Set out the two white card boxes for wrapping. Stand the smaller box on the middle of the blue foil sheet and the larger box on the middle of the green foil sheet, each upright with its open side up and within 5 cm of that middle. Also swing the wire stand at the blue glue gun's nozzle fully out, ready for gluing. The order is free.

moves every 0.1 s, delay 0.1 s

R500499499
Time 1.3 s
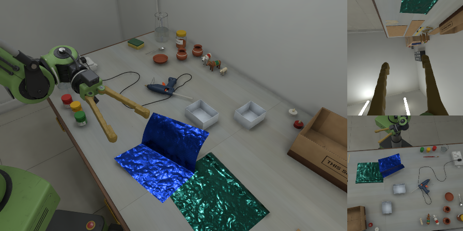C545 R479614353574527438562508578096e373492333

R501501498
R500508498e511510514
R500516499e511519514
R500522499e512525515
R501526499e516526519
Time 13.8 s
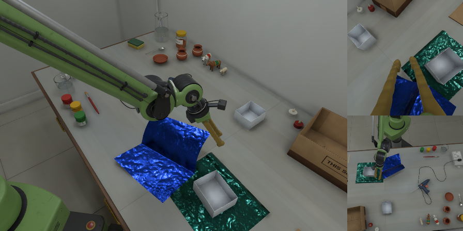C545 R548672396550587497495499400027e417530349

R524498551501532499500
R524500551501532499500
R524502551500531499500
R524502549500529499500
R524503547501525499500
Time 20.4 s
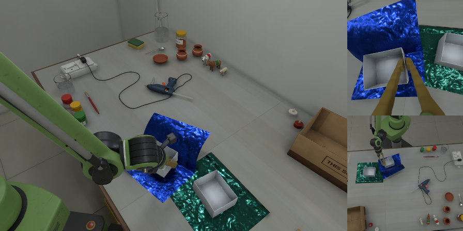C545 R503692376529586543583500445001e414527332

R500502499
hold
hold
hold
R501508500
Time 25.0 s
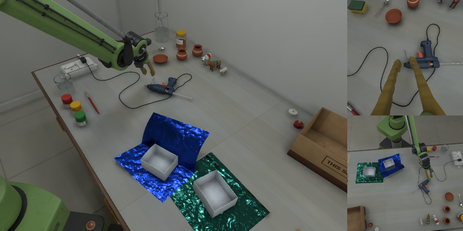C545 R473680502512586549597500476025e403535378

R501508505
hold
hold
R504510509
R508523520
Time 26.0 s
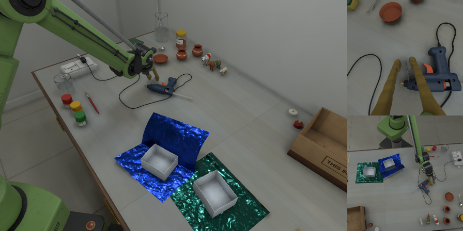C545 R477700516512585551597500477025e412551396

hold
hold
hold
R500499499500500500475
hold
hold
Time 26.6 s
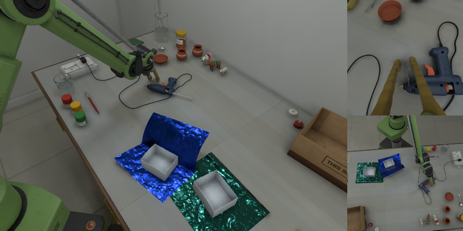C545 R477700517512585551597500477025e413551396

hold
hold
hold
hold
hold
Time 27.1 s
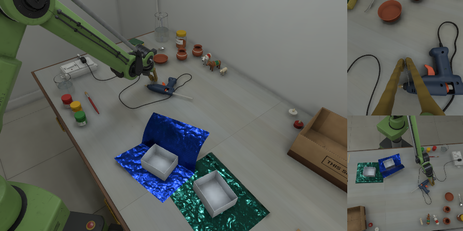C545 R477700517512585551597500477002e413551396

hold
hold
R500498500500499501500
R498498500500493503500
R495498500501485506500
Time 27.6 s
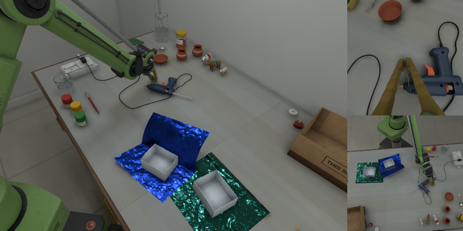C545 R477700517508586551598502481002e413552396

R492498500502480507500
R491497500503477507500
R489497499503476504500
R488498499503475502500
R486498498503475501500
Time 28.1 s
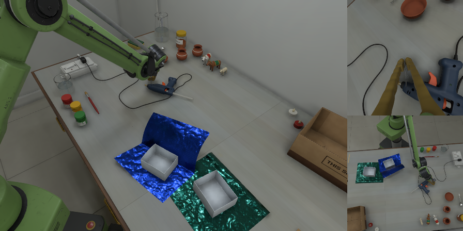C545 R473700517483584552598510517002e419555396

R487497496502475500500
R487497495502475500500
R488498494503475501500
R489498493503475501500
R489497492502475500500
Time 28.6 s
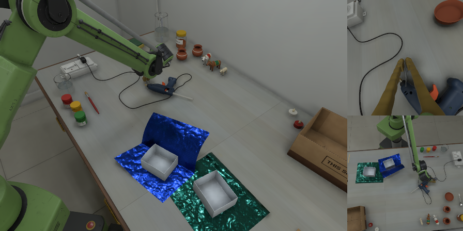C545 R465699515459581541578508562002e424560399

R490498492502477499500
R492499492502479498500
R495501493500484495500
R497504495499489492500
R498503497499494493500
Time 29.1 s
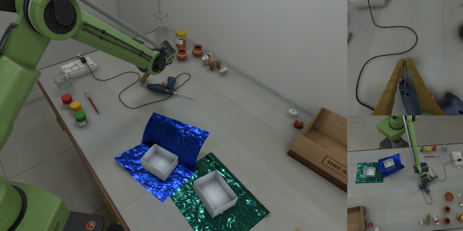C545 R462700511454584528554502584002e423562401

hold
hold
hold
R500498499500500500540
R500497499500500500540
R500497499500500500540
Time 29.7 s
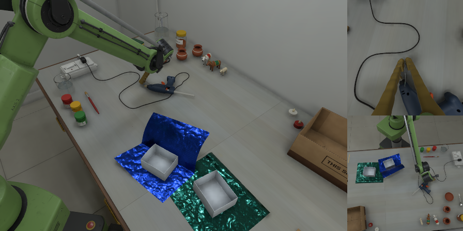C545 R461700511456585527552500585007e423562401

R500496499500500500540
R500488499500500500540
R501477499500500500540
R504465497500500500540
R508457494500500500540
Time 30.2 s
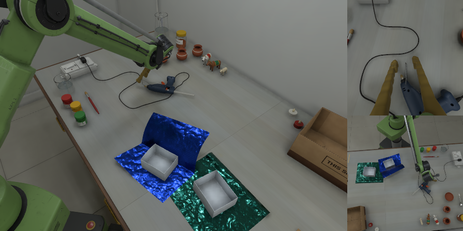C545 R462691511456586527552501585051e421557398

R512454491500500500540
R515456490500500500535
R516462489
R516467489
R514474491
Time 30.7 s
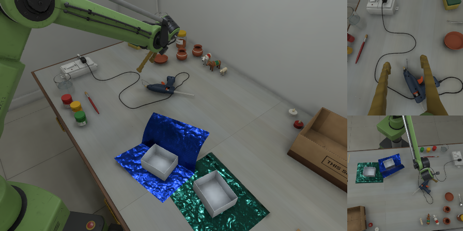C545 R469672507456586526552501585092e419550391

R510481493
R505490496
R502496498
hold
hold
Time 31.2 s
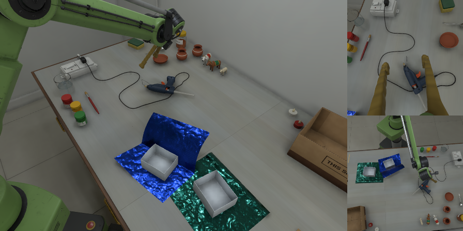C545 R473665505456586526552501585095e419548387

hold
hold
hold
hold
hold
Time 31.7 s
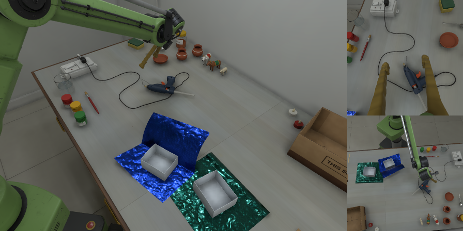C545 R473665505456586526552501585095e419548387

done
